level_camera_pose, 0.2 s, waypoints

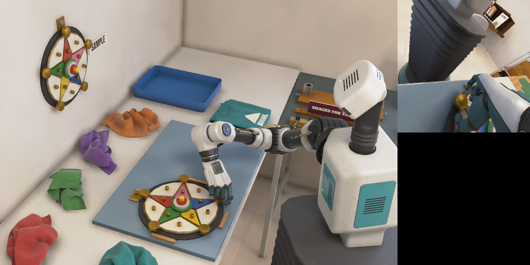R 131 1093 1250, 0 100 0, 48 0 -88, 40, tips 14 9 114, 15 85 116, 7 43 71, -10 41 61, -21 40 56. Base. Camera 1938, 3 55 83, 100 -5 0
R533773562500600500548500412040t500500500i500500500m500500500r500500500l500500500 B500500500

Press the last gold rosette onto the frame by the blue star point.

R534756562500600500548500412039t500500501m500500503r500500504l501500502
